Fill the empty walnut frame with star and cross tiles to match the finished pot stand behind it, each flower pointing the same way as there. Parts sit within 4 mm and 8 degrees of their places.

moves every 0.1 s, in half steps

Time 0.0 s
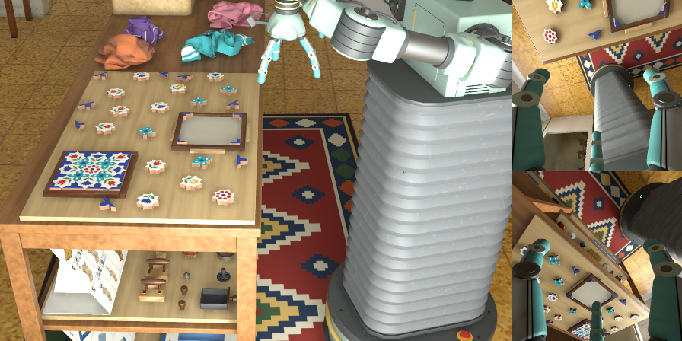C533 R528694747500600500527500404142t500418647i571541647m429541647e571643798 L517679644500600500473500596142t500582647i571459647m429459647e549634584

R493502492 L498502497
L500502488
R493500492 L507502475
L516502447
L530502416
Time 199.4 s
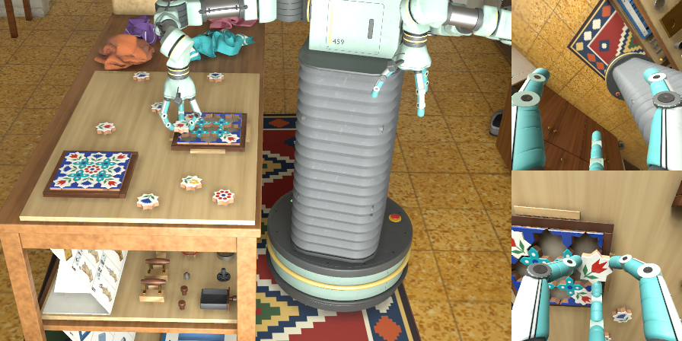C533 R445740683500600501410499543044t500467647i526514646m475514646e434684751 L597701651500600500403500525142t500582647i571459647m429459647e666657662

R530520471499490498500
R514514488
hold
hold
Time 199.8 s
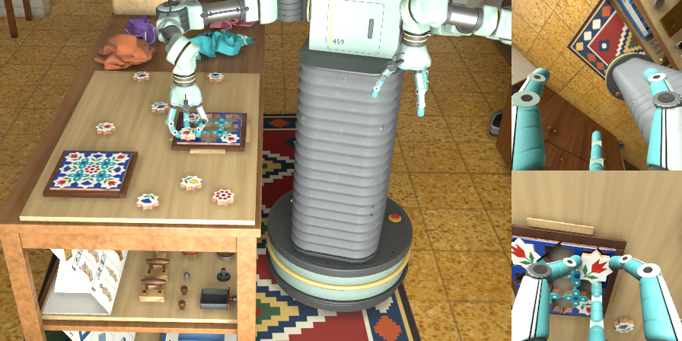C533 R450743678500600500408500538044t500467647i526514646m475514646e435685747 L597701651500600500403500525142t500582647i571459647m429459647e666657662

hold
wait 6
R501502502500502500500
R499504503500504500500
R499508503
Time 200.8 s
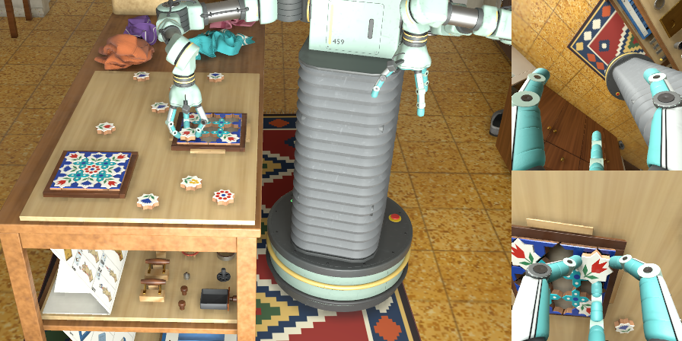C533 R450743678500600500408500539044t500467647i526514646m475514646e435685747 L597701651500600500403500525142t500582647i571459647m429459647e666657662

R501510502
R501510502
R503508501
hold
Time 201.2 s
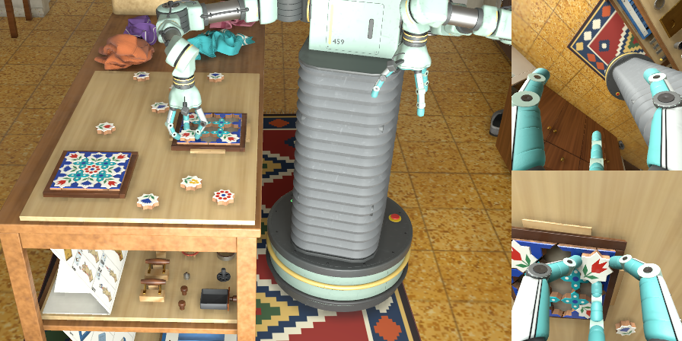C533 R450745678500600500408500540044t500467647i526514646m475514646e435686747 L597701651500600500403500525142t500582647i571459647m429459647e666657662

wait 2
Rt500504499i498497499m501497499
R502502503500502500500t500499500i499500500m500500501
Rt500499500i501501500m499501500
Rt500498500i503501500m497501500
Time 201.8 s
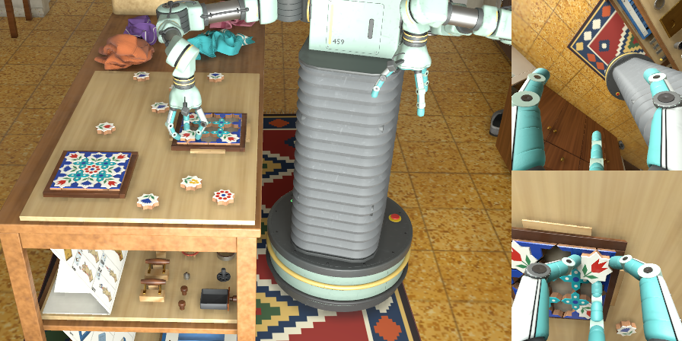C533 R450745678500600500408500540046t500465647i526514646m475515647e435686747 L597701651500600500403500525142t500582647i571459647m429459647e666657662

R501502502t500497500i504502500m496502500
Rt500492500i509505500m490505500
Rt500487499i514509500m485509500
Rt500490500i515509500m485509500
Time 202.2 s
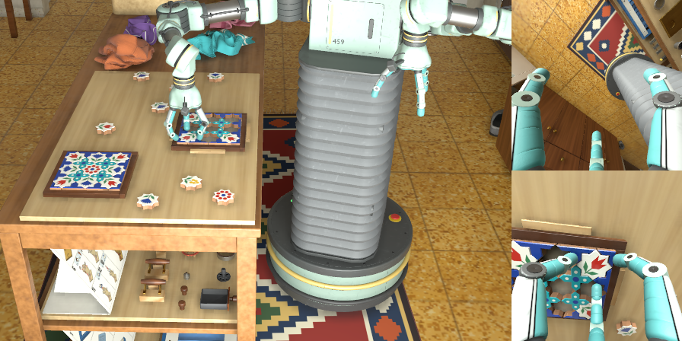C533 R450745678500600500409500541065t500457647i534519646m466519646e435686747 L597701651500600500403500525142t500582647i571459647m429459647e666657662

Rt500498500i508505500m490505500
Ri501501500m499500500
R503494501i497499500m503498500
R503486501t500502500
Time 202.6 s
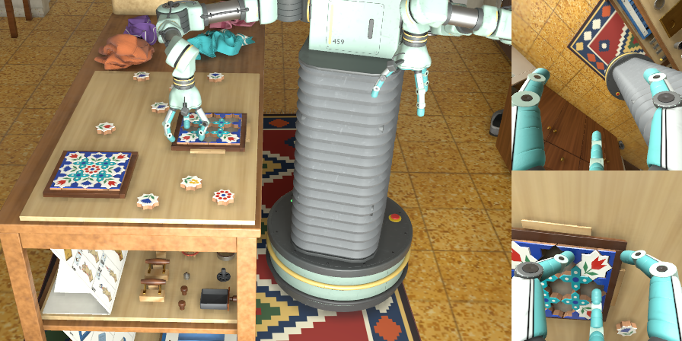C533 R450745678501600500409500541077t500454647i541524646m459523647e435686747 L597701651500600500403500525142t500582647i571459647m429459647e666657662

R493478504498502501500t500501500i498499500
R479478507498506501500
R450484517500516500500
R414490526500530500500
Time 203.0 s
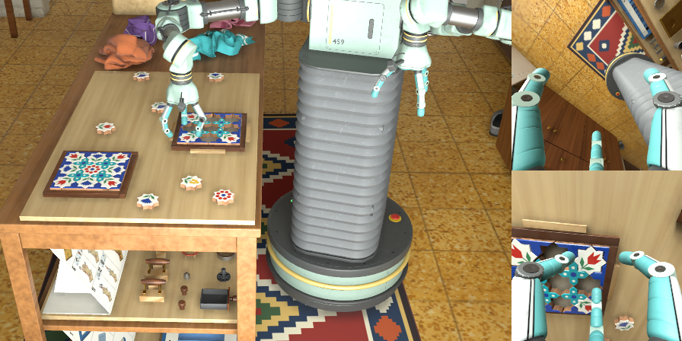C533 R447742678500600500410500543074t500455647i539523646m461522647e435685748 L597701651500600500403500525142t500582647i571459647m429459647e666657662

R380494536500542500500
R355496541501550502500
R342498547501552502500
R339500549501554502500
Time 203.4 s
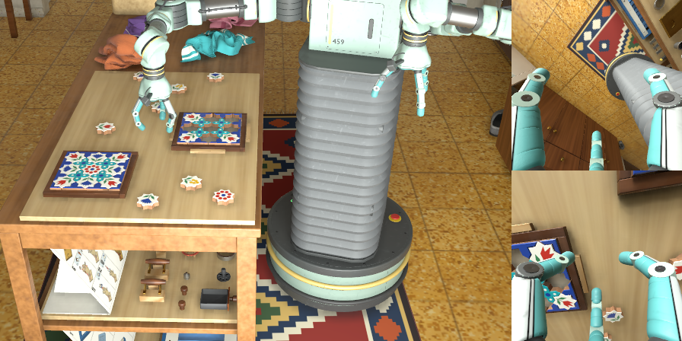C533 R425741684501600500424500565074t500455647i539523646m461522647e434683754 L597701651500600500403500525142t500582647i571459647m429459647e666657662

R341502548501552502500
R348504545499552503500
R366508540499546503500
R386512535499540503500
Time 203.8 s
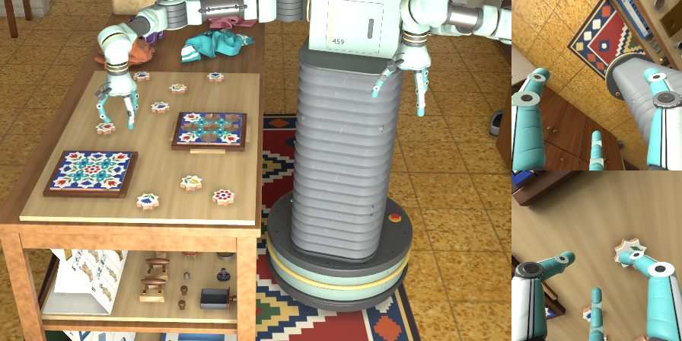C533 R399741691501600500446500584074t500455647i539523646m461522647e434683753 L597701651500600500403500525142t500582647i571459647m429459647e666657662

R415516525499528503500
R443518517499520503500
R469516511
R487510505
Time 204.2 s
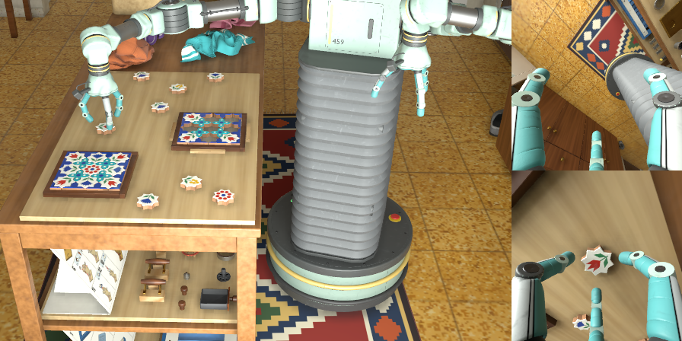C533 R387744694500600500458500591074t500455647i539523646m461522647e436684746 L597701651500600500403500525142t500582647i571459647m429459647e666657662

hold
R503502501
hold
hold
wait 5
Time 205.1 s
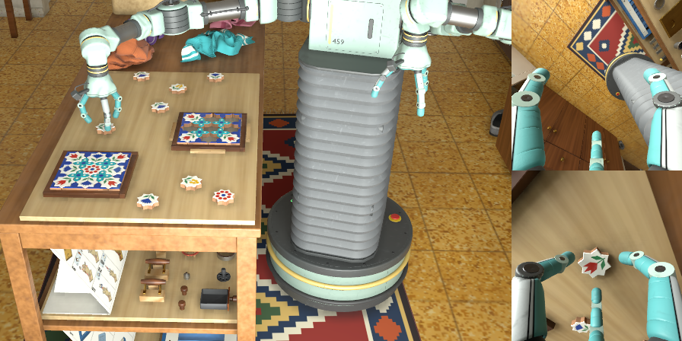C533 R387745694500600500458500591074t500455647i539523646m461522647e436684746 L597701651500600500403500525142t500582647i571459647m429459647e666657662

R504514502t500505500i496497500m504498500
R506526503
R506528503t500505500i496497500m504498500
R504520502500498500500t500505500i496498500m504498500
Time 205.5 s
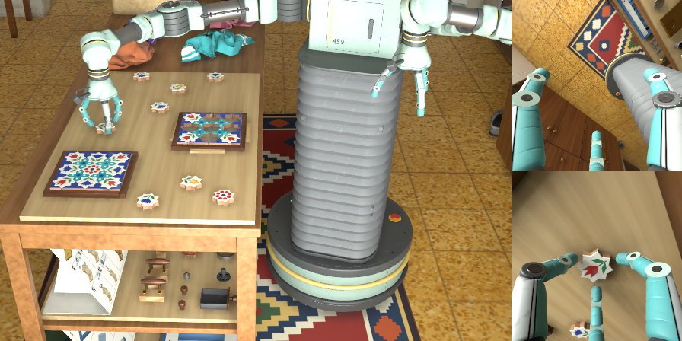C533 R387748695500600500458500591064t500461647i535520647m464520647e436686746 L597701651500600500403500525142t500582647i571459647m429459647e666657662

Rt500506500i496498500m504498500
R503504501t500506500i496498500m504498500
R503502501500500500500t500506500i496498500m504497500
Rt500506500i496498500m504497500
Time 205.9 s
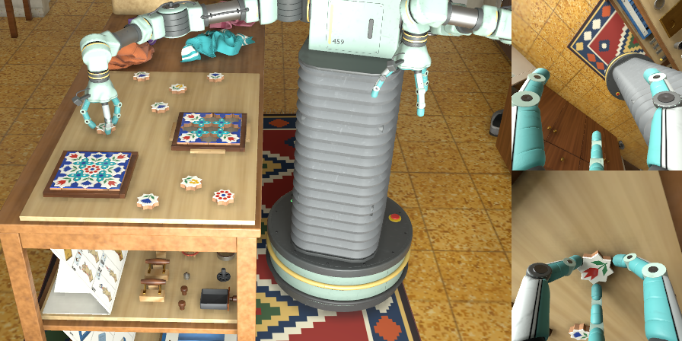C533 R387749694500600500458500591052t500468647i530518647m469518647e436686746 L597701651500600500403500525142t500582647i571459647m429459647e666657662

R504500502t500500499i496498500m504497500
Rt500498500i496497500m505498500
Rt500504499i498498499m503499499
Rt500510498i496497498m505497498
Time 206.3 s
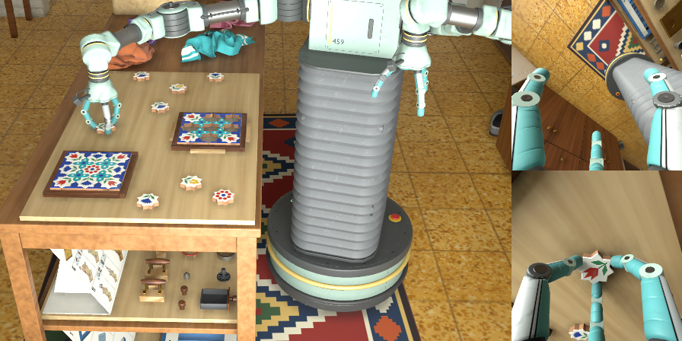C533 R387749695500600500458500591048t500468647i528516646m473517647e436686746 L597701651500600500403500525142t500582647i571459647m429459647e666657662

Rt500511497i494496497m505496497
Rm505494498
Rt500508498i494494498
Ri495494498
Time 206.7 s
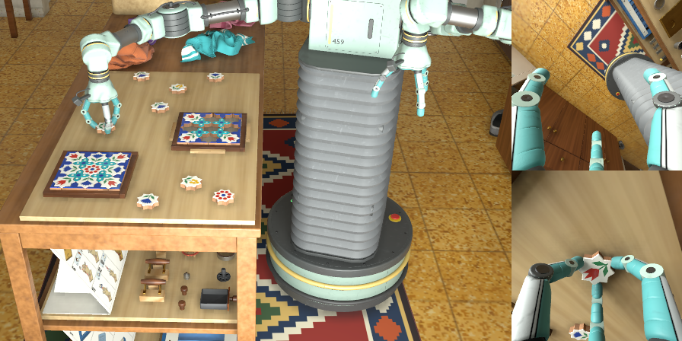C533 R387749695500600500458500591046t500470647i527517646m473516646e436686746 L597701651500600500403500525142t500582647i571459647m429459647e666657662

Rm505494498
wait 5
Ri496494498m504493498
R504498502
hold
hold
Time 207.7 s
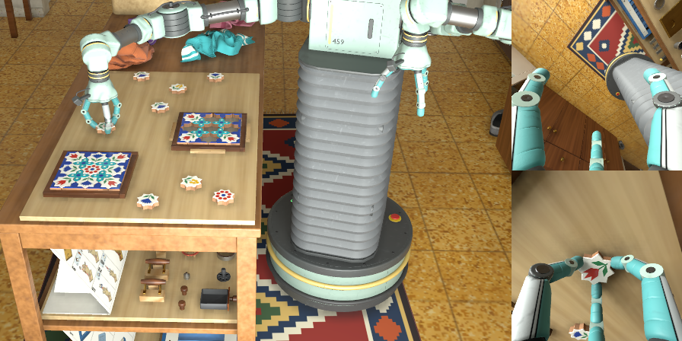C533 R387749695500600500458500591046t500469647i526516646m472516646e436686746 L597701651500600500403500525142t500582647i571459647m429459647e666657662

R504500502
Ri497494499
R504490502
R504470502
R511456503500498500500
R524454505500496500500
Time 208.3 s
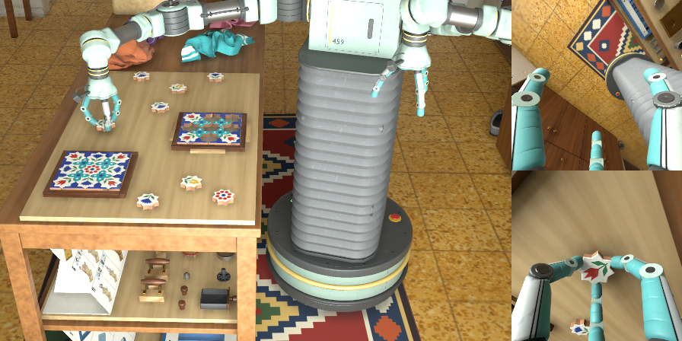C533 R387746695500600500458500591046t500469647i527516646m473516646e435684746 L597701651500600500403500525142t500582647i571459647m429459647e666657662

R548462507500490500500
R579470513500482500500
R608478516500476500500
R635484519500470500500
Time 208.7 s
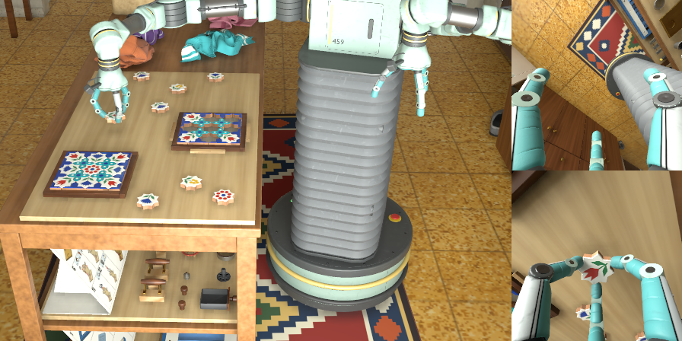C533 R397740696500600500450500587046t500469647i527516646m473516646e433682757 L597701651500600500403500525142t500582647i571459647m429459647e666657662

R653492521500466500500t500509497i498494499m503494499
R665496523499464498500
R672500523501462497500
R675502524501462497500
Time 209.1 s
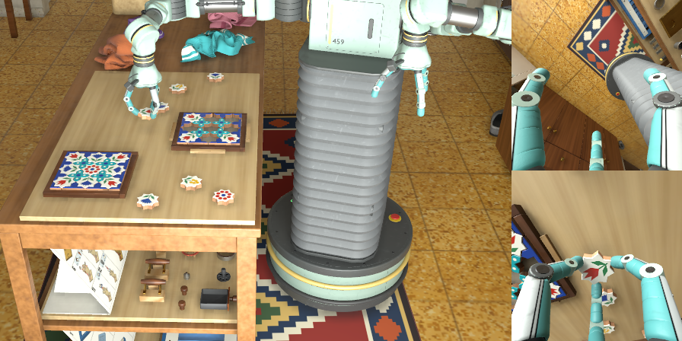C533 R422739700499600500434499576046t500469647i527516646m473516646e432682770 L597701651500600500403500525142t500582647i571459647m429459647e666657662

R677502523501460497500
R675500524501460497500
R675502524501460497500
R670504523501462497500
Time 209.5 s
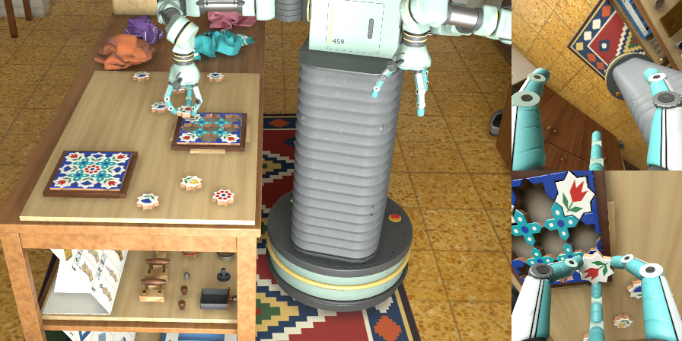C533 R450739704499600500419499559046t500469647i527516646m473516646e432682772 L597701651500600500403500525142t500582647i571459647m429459647e666657661

R660508521501464497500
R640512519501470497500
R615518515500474500500
R580522512500482500500
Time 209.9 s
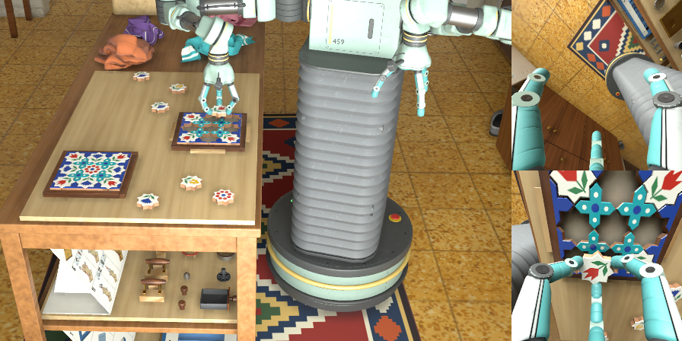C533 R474740707499600500410500543046t500469647i527516646m473516646e433684764 L597701651500600500403500525142t500582647i571459647m429459647e666657661

R552522507500488500500
R528516505
R514508504501498497500
hold
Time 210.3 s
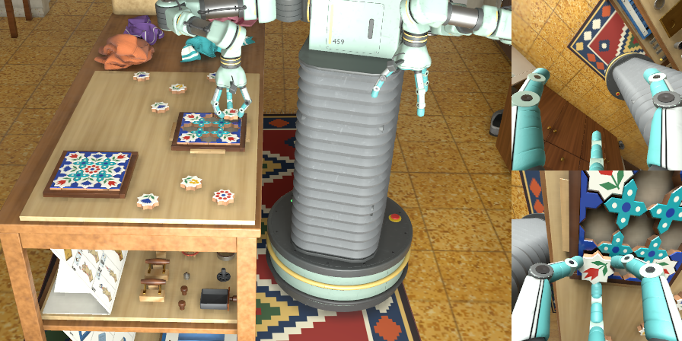C533 R480743708499600500408499539046t500469647i527516646m473516646e433686760 L597701651500600500403500525142t500582647i571459647m429459647e666657661

hold
hold
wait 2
R500502500
R500504500
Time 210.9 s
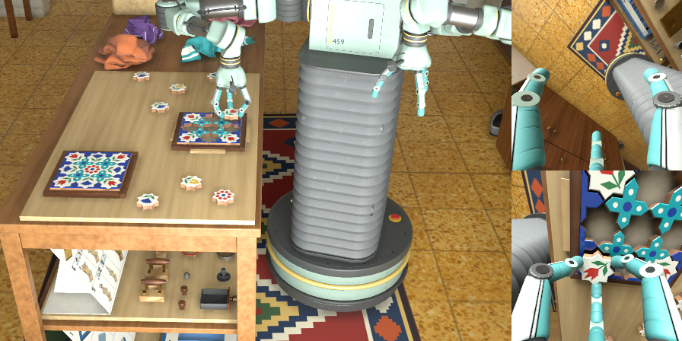C533 R480743708500600500408500539046t500469647i527516646m473516646e433686760 L597701651500600500403500525142t500582647i571459647m429459647e666657661

hold
R500502500
hold
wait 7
R505502501
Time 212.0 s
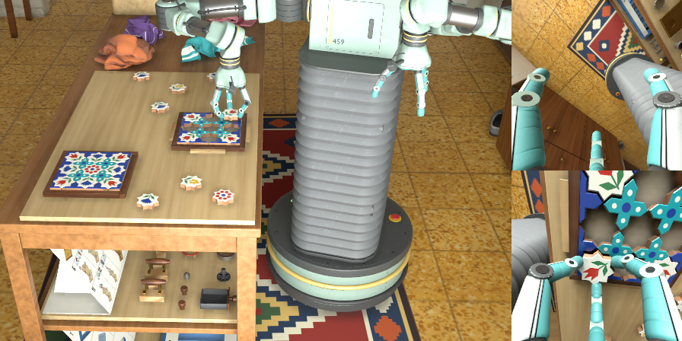C533 R480743708500600500408500539046t500469647i527516646m473516646e433686760 L597701651500600500403500525142t500582647i571459647m429459647e666657661

R507502500
hold
R504504500
R503508501
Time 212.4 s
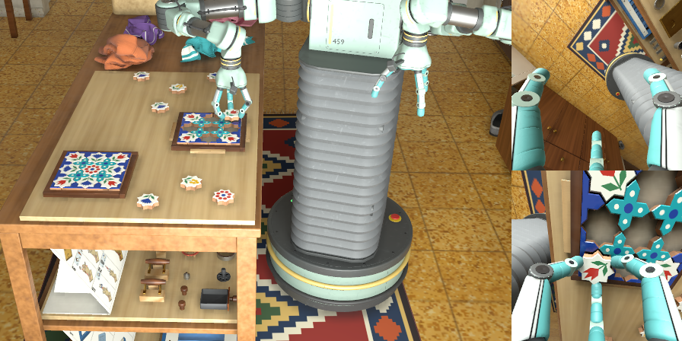C533 R481743707500600500408500539046t500469647i527516646m473516646e433686759 L597701651500600500403500525142t500582647i571459647m429459647e666657661

R501512502
R501512502
R501510502
hold
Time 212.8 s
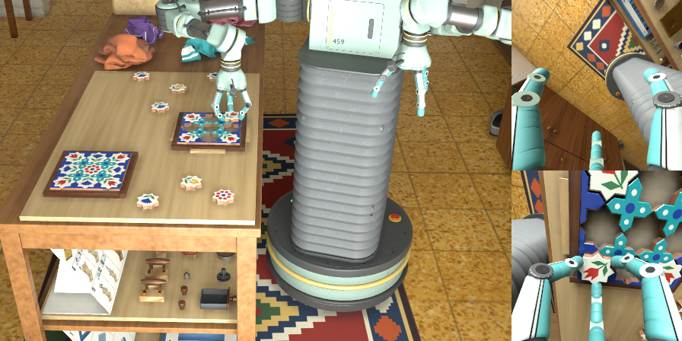C533 R480745707500600500408500539046t500470647i527516646m473516646e433687759 L597701651500600500403500525142t500582647i571459647m429459647e666657661

hold
Rt500507498i498496499m502495499
Rt500502500i499498500m501498500
Rt500499500i501500500m499500500
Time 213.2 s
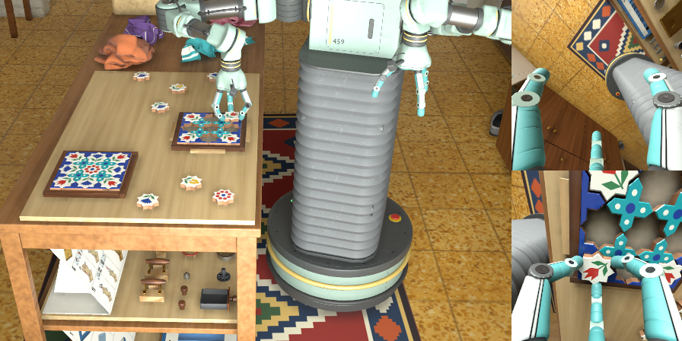C533 R481745707501600500408500539047t500469647i527516646m472516647e433687759 L597701651500600500403500525142t500582647i571459647m429459647e666657661

Rt500498500i502501500m498501500
Rt500497500i503502500m497502500
Rt500496500i504502500m496502500
Rt500486499i512507500m490506500
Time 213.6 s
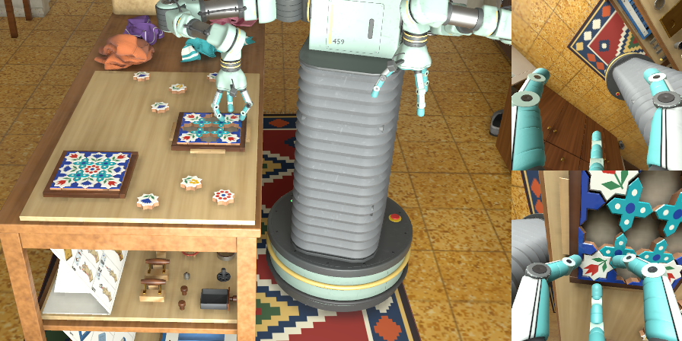C533 R481745707500600500408500539055t500464647i530518646m468518647e433687759 L597701651500600500403500525142t500582647i571459647m429459647e666657661

Rt500486499i514508500m492505500
Rt500492500i514508500
Rt500499500i510505500
Ri507503500
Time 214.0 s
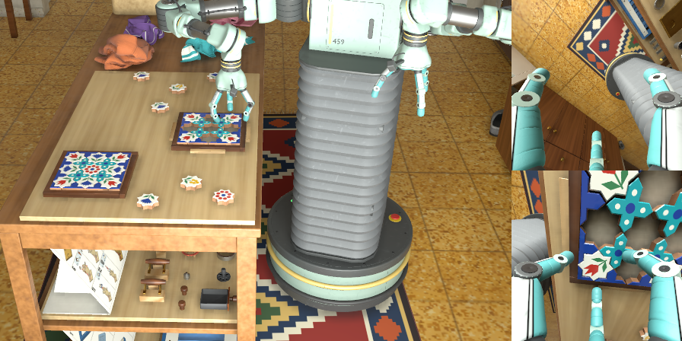C533 R481745707500600500408500539078t500454647i543525646m462522647e433687759 L597701651500600500403500525142t500582647i571459647m429459647e666657661

R501492502
R499482503t500501500i501500501
R488478507498502501500i496498501
R471480514i493497500
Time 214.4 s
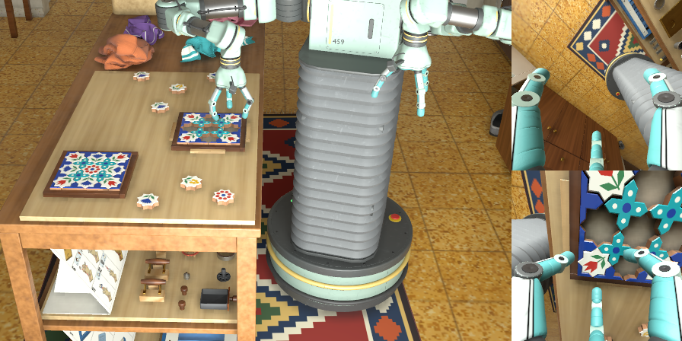C533 R480742708500600500408500539078t500455646i544525647m462522647e433686760 L597701651500600500403500525142t500582647i571459647m429459647e666657661

R437486527498506501500i494497500
R405492539500506500500i496498500
R376496548500510500500
R359500555500510500500
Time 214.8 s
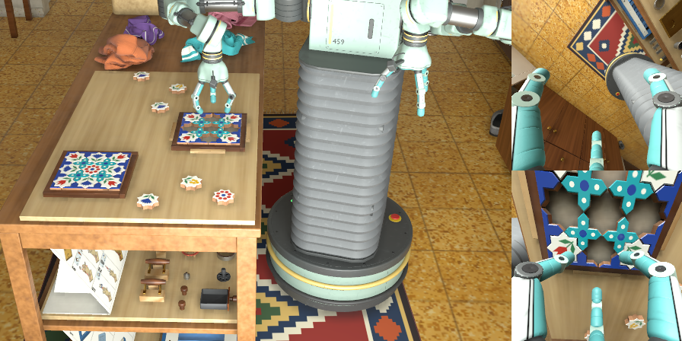C533 R464741713500600500410500543074t500455646i540523647m462522647e432683774 L597701651500600500403500525142t500582647i571459647m429459647e666657661

R352500559501512502500
R348502561501510502500
R355504557501510502500
R365506554499510503500e513490559
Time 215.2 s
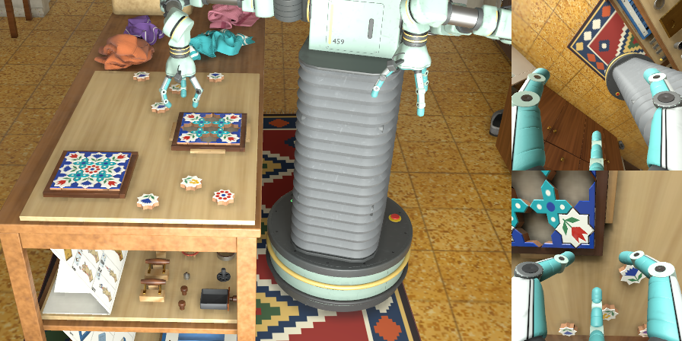C533 R439741722500600500412500548074t500455646i539523647m462522647e435679791 L597701651500600500403500525142t500582647i571459647m429459647e666657661

R386510547499508503500e509496541
R407514539501508502500e506502527
R437516527
R461518516
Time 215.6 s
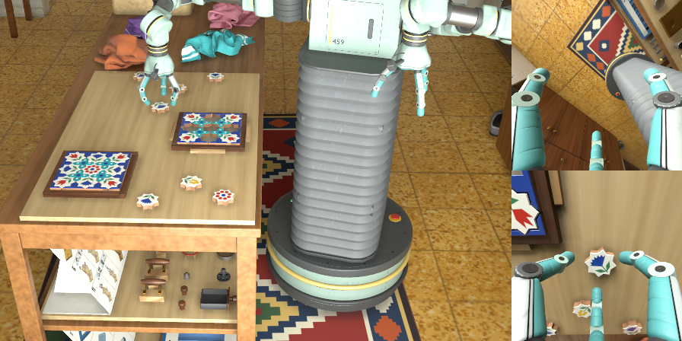C533 R424743728500600500414500551074t500455646i539523647m462522647e436678797 L597701651500600500403500525142t500582647i571459647m429459647e666657662

R482514508
hold
R499504503498500501500
hold
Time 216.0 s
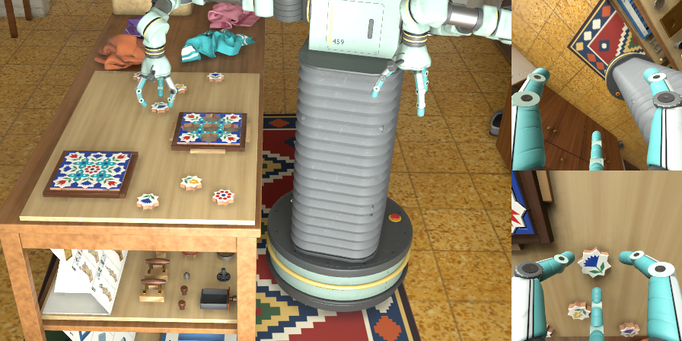C533 R423745729500600500414500552074t500455646i539523647m462522647e436678797 L597701651500600500403500525142t500582647i571459647m429459647e666657662

hold
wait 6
R504512502t500505500i496497500m504497500
R504524502500498500500
R504528502t500505500i496498500m504497500
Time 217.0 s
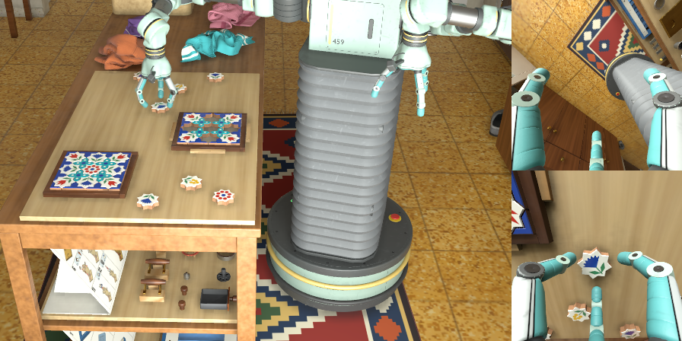C533 R423746729500600500414500552067t500458647i537521647m464521647e437678798 L597701651500600500403500525142t500582647i571459647m429459647e666657662

R503522501t500505500i495498500m504498500
R503512501t500505500i495498500m504498500
Rt500505500i496497500m505498500
Rt500505500i496497500m504498500
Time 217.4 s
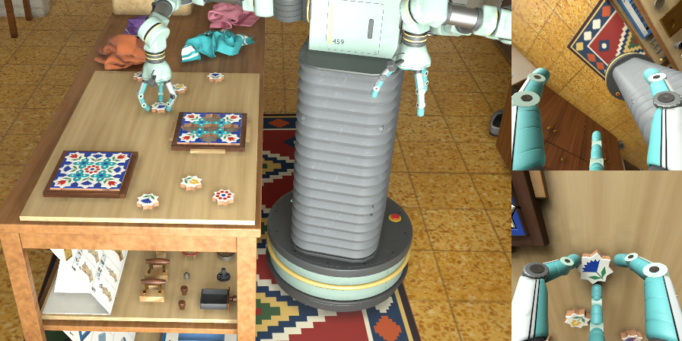C533 R423749729500600500414500551056t500464647i532519647m469518647e436678797 L597701651500600500403500525142t500582647i571459647m429459647e666657662

Rt500505500i496497500m504497500
Rt500505500i495498500m504497500
Rt500502500i495498500m504497500
Rt500502499i498499499m502499499
Rt500505498i495496498m506496498
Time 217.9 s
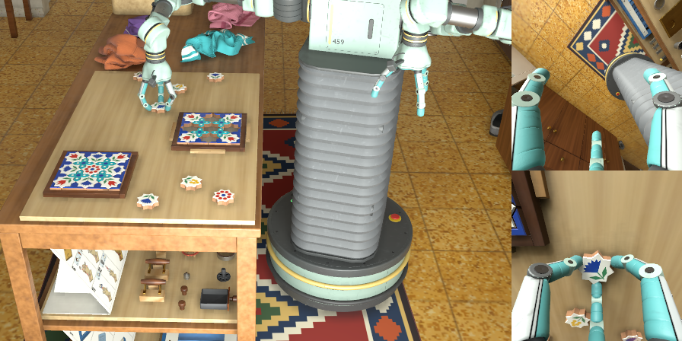C533 R423749729500600500414500551048t500468647i527516647m472516647e436678797 L597701651500600500403500525142t500582647i571459647m429459647e666657662

Rt500508498i493494497m508495497
hold
hold
hold
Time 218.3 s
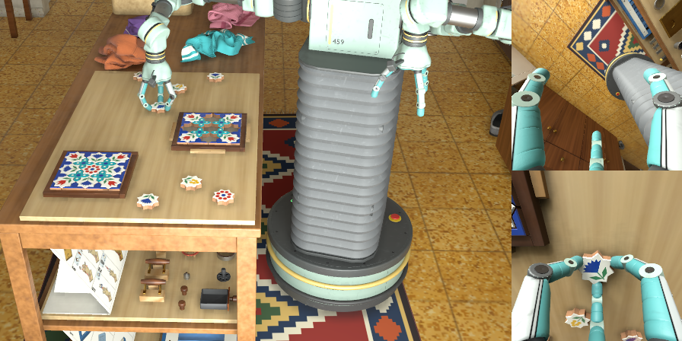C533 R423749729500600500414500551046t500469647i527516646m474516646e436678797 L597701651500600500403500525142t500582647i571459647m429459647e666657662

R501480502m507494498
R503462501
R513452495500494500500
R530458483500486500500
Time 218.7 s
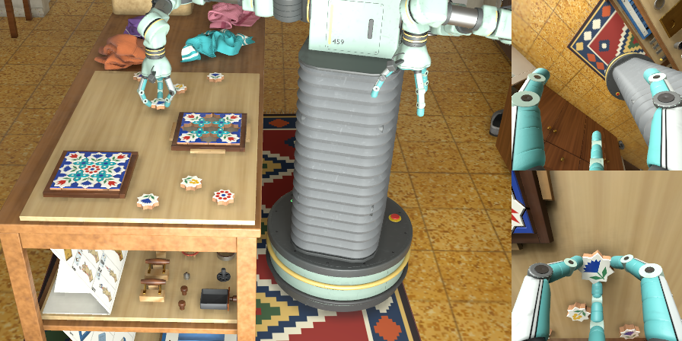C533 R423744729500600500414500551045t500469647i527515646m474516646e437678798 L597701651500600500403500525142t500582647i571459647m429459647e666657662

R563466461500472500500
R596474438500456500500
R626482419500444500500
R642490410501436502500i494494498m505493498
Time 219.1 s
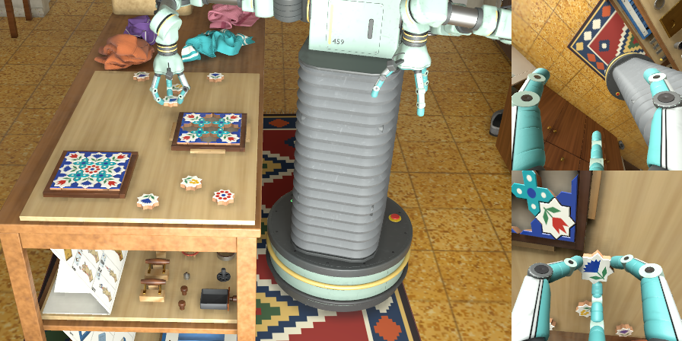C533 R436739721500600500405500532045t500469647i527515646m474516646e435679791 L597701651500600500403500525142t500582647i571459647m429459647e666657662

R648496404500432500500
R650500405500430500500e486522358
R645502408500432500500e493518352
R639506413500436500500
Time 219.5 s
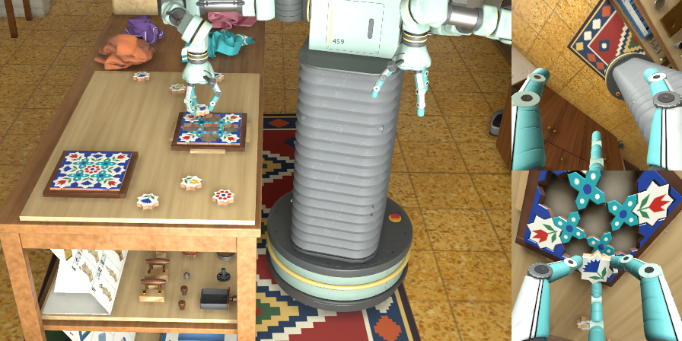C533 R457739707500600500400500498045t500468647i526515646m474515647e432683770 L597701651500600500403500525142t500582647i571459647m429459647e666657661

R620512424500444500500
R600516438499456498500
R572520457499468498500
R547520473499480498500t500508497i496494498
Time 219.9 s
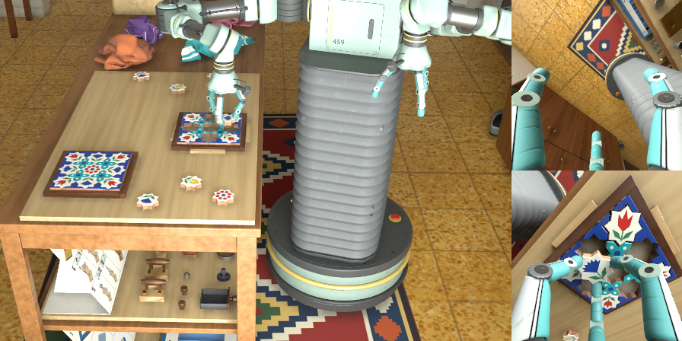C533 R477741694500600500406500466045t500468647i526515646m473515647e435685750 L597701651500600500403500525142t500582647i571459647m429459647e666657662

R524516489
hold
hold
hold
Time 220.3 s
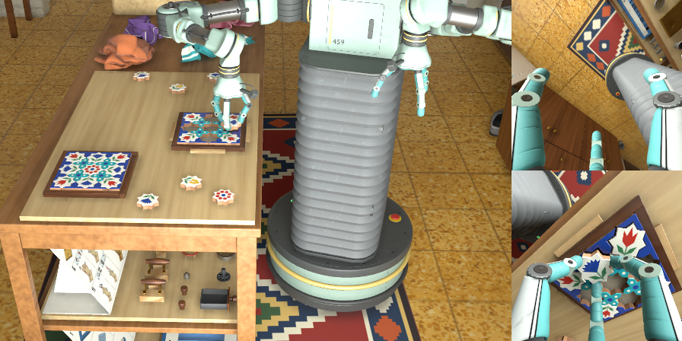C533 R480743692500600500407500462045t500468647i527515646m474515646e436687747 L597701651500600500403500525142t500582647i571459647m429459647e666657662

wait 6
R501502502
R501506502
R501510502
R501512502
R501512502
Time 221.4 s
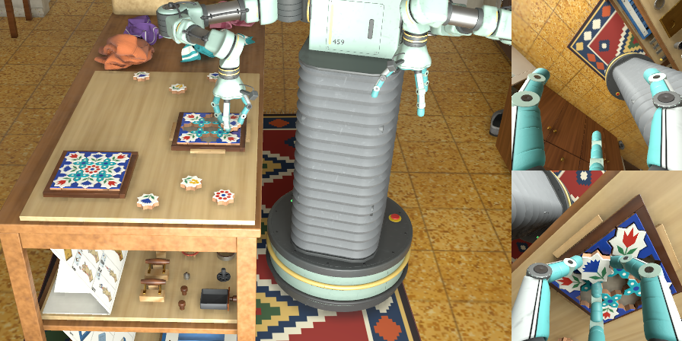C533 R480744692500600500407500462045t500468647i527515646m474515646e436687747 L597701651500600500403500525142t500582647i571459647m429459647e666657662

R501510502i497495499m505494498
hold
hold
Rt500506498i497496499m503495498
